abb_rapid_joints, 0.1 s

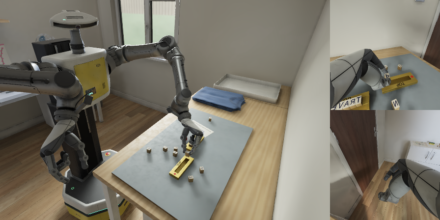R joints 124 100 -121 125 -118 92 -27, 501 -490 222, 53 -8 -85, -14 -99 0, 26, tips 14 21 134, 17 80 135, 7 47 80, -11 44 71. L joints 104 27 -115 78 -144 12 -48, 727 -111 70, 3 -57 -82, -97 18 -17, 6, tips 16 -33 134, 17 -62 136, 7 -49 67, -12 -46 60. Torso joints 629. Base. Camera 863 -708 622, -34 80 -50, 91 41 2
T_ROB_R: MoveAbsJ [124.4,99.8,-121.2,125.5,-117.9,92.0,-26.5], vmax, fine, tool0;
T_ROB_R: g_MoveTo 26.1;
T_ROB_R: Set_thumb [13.8,21.2,133.7];
T_ROB_R: Set_index [16.6,79.8,134.9];
T_ROB_R: Set_middle [7.1,47.1,79.7];
T_ROB_R: Set_ring [-10.7,43.8,71.3];
T_ROB_L: MoveAbsJ [104.3,27.0,-114.6,77.7,-143.7,12.3,-48.0], vmax, fine, tool0;
T_ROB_L: g_MoveTo 6.4;
T_ROB_L: Set_thumb [15.7,-32.8,133.9];
T_ROB_L: Set_index [17.1,-62.1,135.6];
T_ROB_L: Set_middle [7.3,-48.6,67.5];
T_ROB_L: Set_ring [-11.6,-46.4,60.2];
Set_torso [629.0];
Set_base [0.0,0.0,0.0];

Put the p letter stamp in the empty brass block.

T_ROB_R: g_MoveTo 26.2;
T_ROB_R: Set_thumb [13.9,21.5,133.9];
T_ROB_R: Set_index [16.5,79.5,134.9];
T_ROB_R: Set_middle [7.1,47.2,79.8];
T_ROB_R: Set_ring [-10.7,43.8,71.4];
T_ROB_L: MoveAbsJ [102.8,26.6,-112.7,77.9,-145.0,14.8,-48.5], vmax, fine, tool0;
T_ROB_L: g_MoveTo 0.0;
T_ROB_L: Set_thumb [16.6,-43.6,131.7];
T_ROB_L: Set_index [19.1,-51.3,131.4];
T_ROB_L: Set_middle [7.2,-48.5,67.3];
T_ROB_L: Set_ring [-11.6,-46.5,60.1];
Set_base [-0.1,0.0,0.0];
